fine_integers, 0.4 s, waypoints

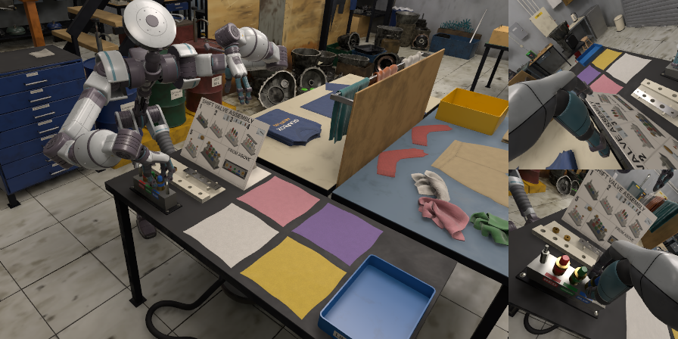R 767 -223 102, 0 4 -100, -29 96 3, 20, tips 22 38 153, 30 77 154, 6 80 155. L 637 193 343, 0 0 -100, -100 0 0, 119, tips 22 14 152, 30 -130 154, 6 -130 154. Base. Camera 1962 -606 941, -69 48 -53, 54 84 5
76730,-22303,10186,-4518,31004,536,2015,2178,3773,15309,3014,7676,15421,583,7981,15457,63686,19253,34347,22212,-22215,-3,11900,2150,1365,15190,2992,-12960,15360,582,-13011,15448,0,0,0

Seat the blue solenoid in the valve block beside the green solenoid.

76639,-22275,10189,-4520,30999,539,2347,2162,3572,15289,3013,7899,15456,583,8183,15497,63686,19252,34358,22210,-22222,2,11900,2150,1365,15190,2991,-12960,15360,582,-13011,15448,0,0,0
